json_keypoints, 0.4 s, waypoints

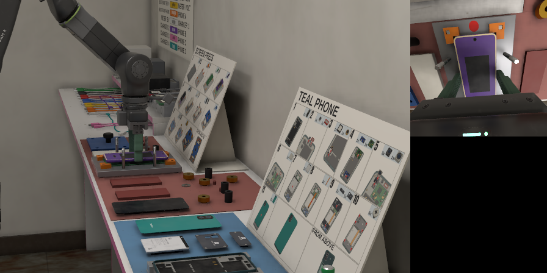R 515 36 42, 0 0 -100, -1 -100 0, 74. Base. Camera 206 -1673 498, 27 93 -23, 96 -28 1
{"arm": {"points": [515.1, 36.3, 161.7, 515.9, 83.1, 41.5, 514.5, -11.3, 41.8]}, "base": [0.0, 0.0, 0.000]}

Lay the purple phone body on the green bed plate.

{"arm": {"points": [514.9, 36.8, 154.8, 515.7, 88.6, 34.6, 514.3, -15.9, 35.0]}, "base": [0.0, -0.1, 0.000]}
